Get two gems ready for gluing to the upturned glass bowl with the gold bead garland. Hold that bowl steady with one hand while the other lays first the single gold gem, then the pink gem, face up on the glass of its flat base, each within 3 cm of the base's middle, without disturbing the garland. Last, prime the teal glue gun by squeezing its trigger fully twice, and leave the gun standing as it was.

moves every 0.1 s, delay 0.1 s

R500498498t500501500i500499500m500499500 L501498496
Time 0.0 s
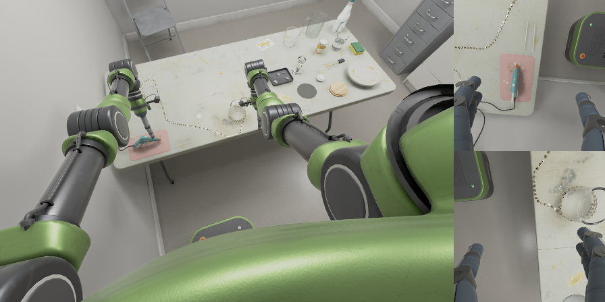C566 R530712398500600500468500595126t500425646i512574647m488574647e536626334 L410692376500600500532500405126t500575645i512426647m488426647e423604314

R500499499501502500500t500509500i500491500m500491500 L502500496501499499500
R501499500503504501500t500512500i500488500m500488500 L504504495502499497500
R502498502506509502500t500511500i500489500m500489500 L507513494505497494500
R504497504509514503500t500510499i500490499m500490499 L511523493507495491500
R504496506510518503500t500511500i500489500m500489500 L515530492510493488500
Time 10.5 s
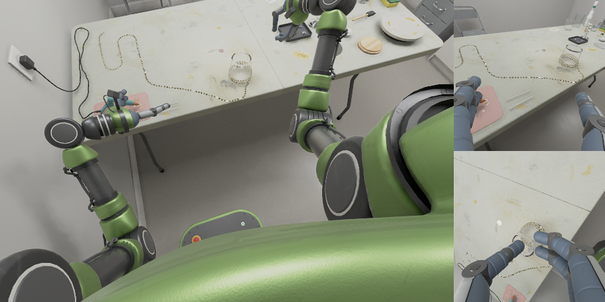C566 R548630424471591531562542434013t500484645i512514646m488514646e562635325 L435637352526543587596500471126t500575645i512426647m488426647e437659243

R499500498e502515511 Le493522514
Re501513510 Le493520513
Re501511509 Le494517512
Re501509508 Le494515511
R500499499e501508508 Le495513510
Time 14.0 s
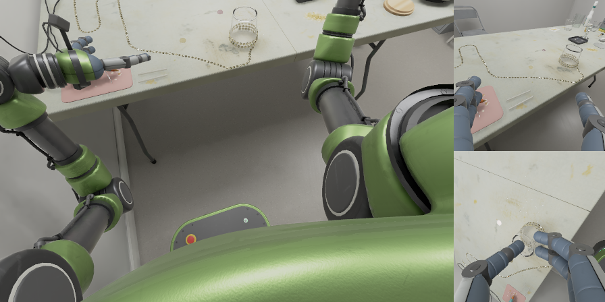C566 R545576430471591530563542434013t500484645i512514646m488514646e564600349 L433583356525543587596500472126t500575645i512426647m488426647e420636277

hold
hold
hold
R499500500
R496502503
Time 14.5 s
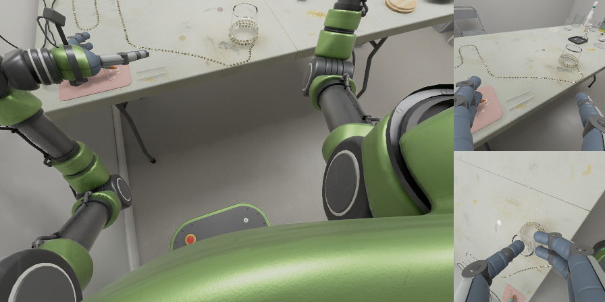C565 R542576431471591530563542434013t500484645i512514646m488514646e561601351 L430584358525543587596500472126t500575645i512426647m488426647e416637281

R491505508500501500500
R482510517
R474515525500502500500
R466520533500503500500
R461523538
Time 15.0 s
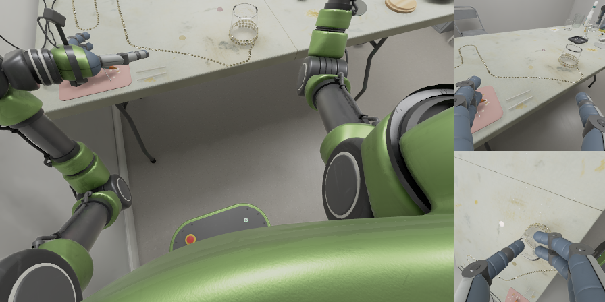C565 R535581439471591531561542433013t500484645i512514646m488515646e555601352 L430584358525543587596500472126t500575645i512426647m488426647e416637281

R458524540501503500500
R458524541501503500500
R458525541501504500500
R458525541
R458527539501503500500
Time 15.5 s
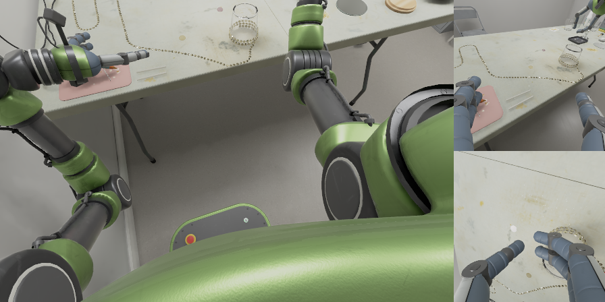C565 R519590455472591531559542431013t500484645i512515646m488515646e547598354 L430584358525543587596500472126t500575645i512426647m488426647e416637281

R458529534501503500500
R458534526
R459539518
R461541510
R465540504
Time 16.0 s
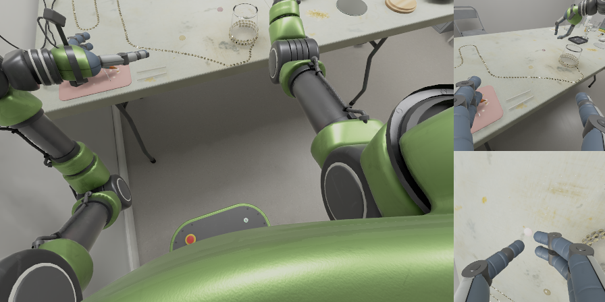C565 R500606467473591532557542429013t500484645i512515646m488515646e535592356 L430584358525543587596500472126t500575645i512426647m488426647e416637281

R473532501
R480523499
R489512499
hold
hold
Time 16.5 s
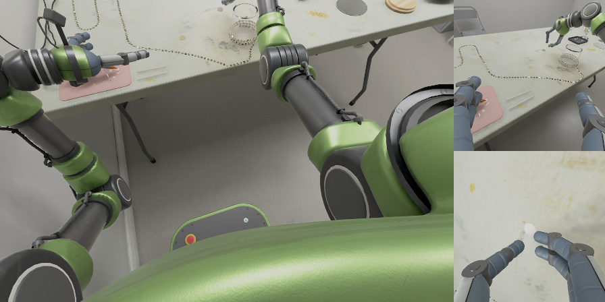C565 R493615468473591533557542429013t500484645i512515646m488515646e532595354 L430584358525543587596500472126t500575645i512426647m488426647e416637281

hold
Rt500492500i500490498m500490498
Ri500480490m500480490
hold
Ri500487491m500487491
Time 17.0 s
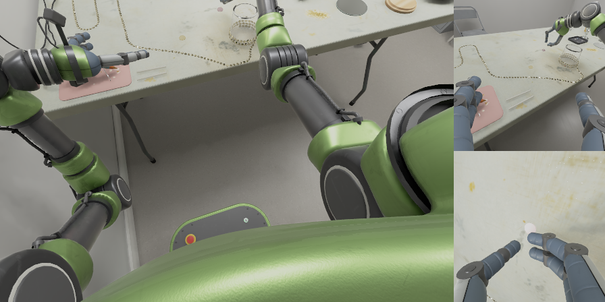C565 R492616468473591533557542429007t500478645i512502641m488502641e531595354 L430584358525543587596500472126t500575645i512426647m488426647e416637281

Ri500493493m500493493
Ri500496496m500496496
hold
hold
hold
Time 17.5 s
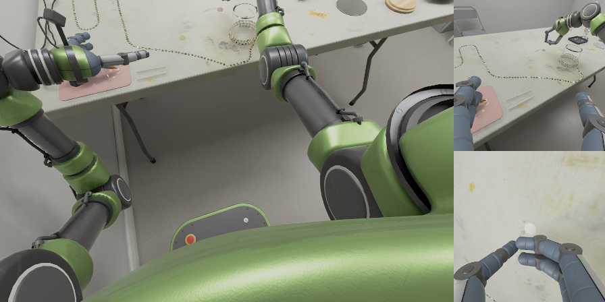C565 R492616468473591533556542429000t500477645i512492633m488492633e531595354 L430584358525543587596500472126t500575645i512426647m488426647e416637281

hold
hold
R501499499
hold
hold
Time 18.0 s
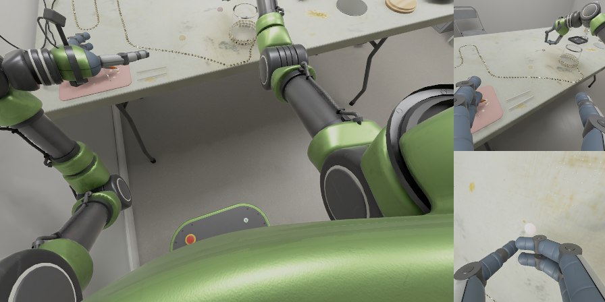C565 R493616468473591533556542429000t500476645i512492633m488492633e531595354 L430584358525543587596500472126t500575645i512426647m488426647e416637281

R501505500
R500512500
R500523502
R500529502
R500528501
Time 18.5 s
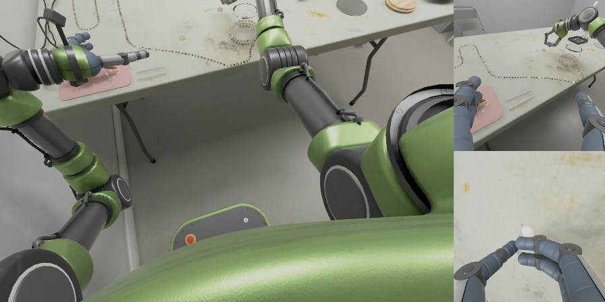C565 R493622469473591533557542429000t500476645i512492633m488492633e532596354 L430584358525543587596500472126t500575645i512426647m488426647e416637281

R500522500
L500499499
R500506499
hold
hold
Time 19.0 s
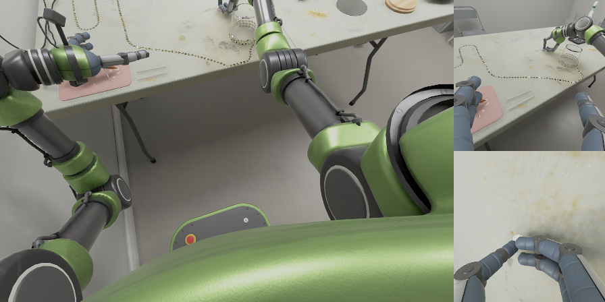C565 R493628469473591533557542429000t500476645i512492633m488492633e532597353 L430584358525543587596500472126t500575645i512426647m488426647e416637281

hold
hold
hold
hold
R500500499
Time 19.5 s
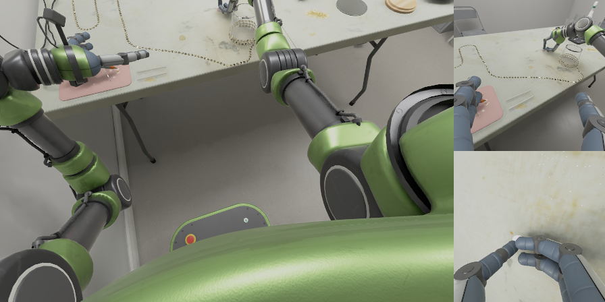C565 R493628469473591533557542429000t500476645i512492633m488492633e532597354 L430584358525543587596500472126t500575645i512426647m488426647e416637281

hold
R500501498
hold
R502501499
R505501500
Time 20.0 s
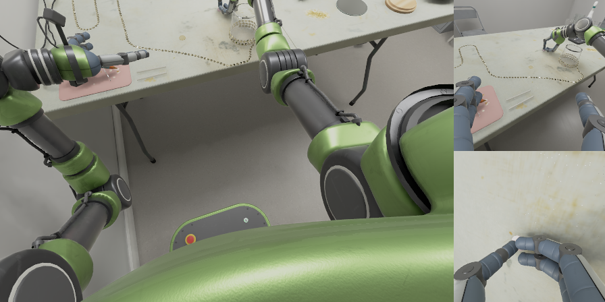C565 R493629469473591533556542429000t500476645i512492633m488492633e532597353 L430584358525543587596500472126t500575645i512426647m488426647e416637281

R511501501t500499501
R517501501500499499500
R525501503500498499500
R533501504499498499500
R539501504499497499500t500502500
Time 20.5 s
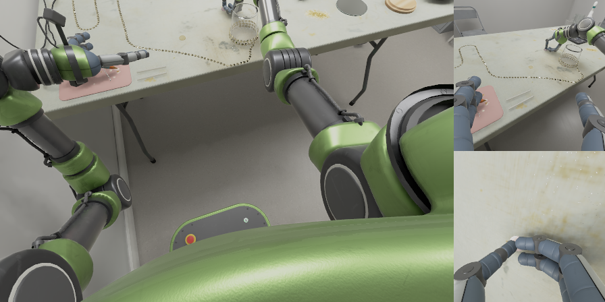C565 R498629470473591533558542430000t500474646i512492633m488492633e534597354 L430584358525543587596500472126t500575645i512426647m488426647e416637281

R542501503499497499500t500504499
R544501501499497499500t500505498
R544501498499497499500t500506498
R544501494499496500500t500505498
R544501490499496500500
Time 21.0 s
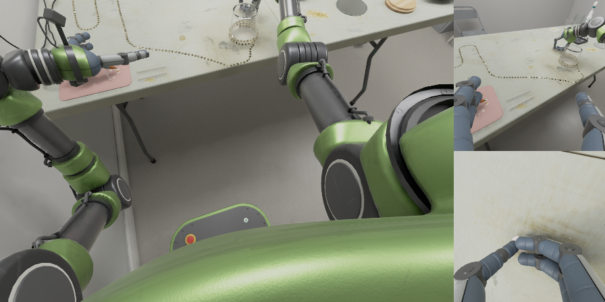C565 R515629472473591531561541432000t500478645i512492633m488492633e543594356 L430584358525543587596500472126t500575645i512426647m488426647e416637281

R544501487499496499500t500501500
R543501486499496499500t500497502
R542501484499496499500t500494503
R542501483498497499500t500492504
R541501481498497499500
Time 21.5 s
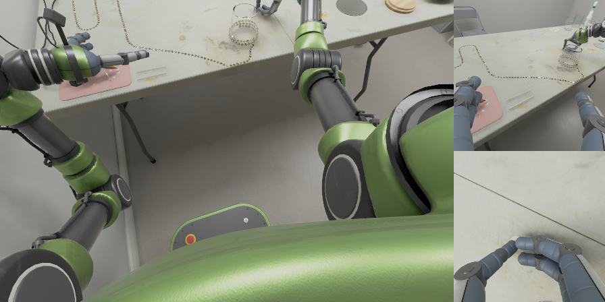C565 R533629467472591529565540435001t500474646i512492633m488492633e552597354 L430584358525543587596500472126t500575645i512426647m488426647e416637281

R539501479499497499500t500499501
R537501475t500506497
R536501472499498499500t500513494
R534501470t500514493
R534501469498498499500t500514492
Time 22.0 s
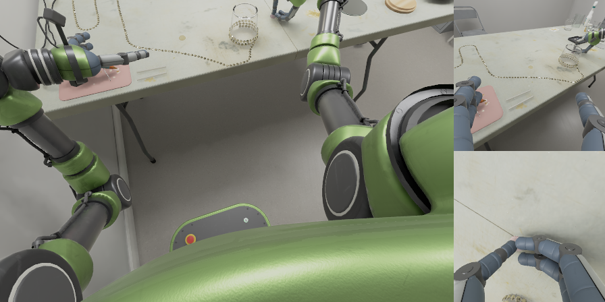C565 R550629457472592527567539437000t500479643i512492633m488492633e562606349 L430584358525543587596500472126t500575645i512426647m488426647e416637281

R533501468t500509496
R533501468t500502501
R532500467499499499500t500494506
R530501466t500491507
R528502465t500489506
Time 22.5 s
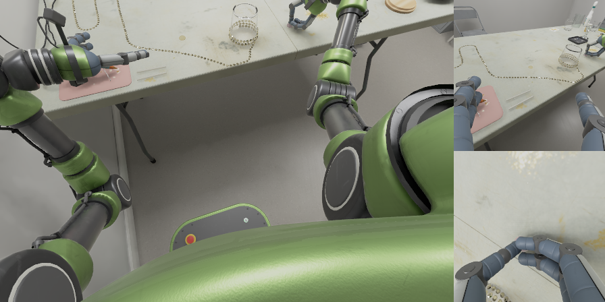C565 R562628446472592526568538438000t500479645i512492633m488492633e567613343 L430584358525543587596500472126t500575645i512426647m488426647e416637281

R526502463499499500500t500489505
R523502462t500494502
R521501462t500503498
R517501464t500510495
R514501468t500511495
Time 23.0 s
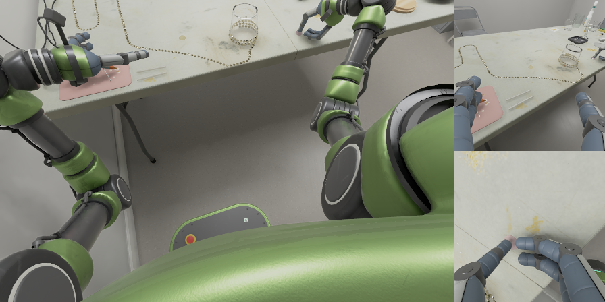C565 R573629430471592526569538439005t500470648i512492633m488492633e572623333 L430584358525543587596500472126t500575645i512426647m488426647e416637281

R511501475t500513494
R508500482t500514492
R505500489t500513493
Rt500507498
R500500496t500498504
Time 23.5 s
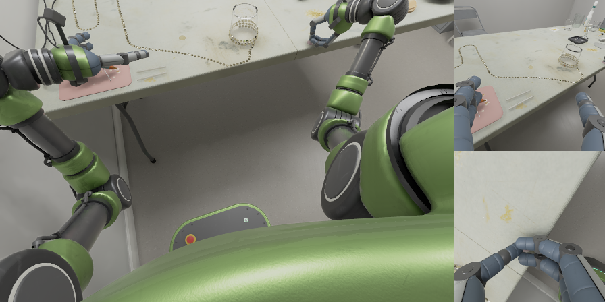C565 R577629423472592525569538438000t500484640i512492633m488492633e574626329 L430584358525543587596500472126t500575645i512426647m488426647e416637281

Rt500493507
Rt500490506
Rt500487506
Rt500487504
Rt500492502
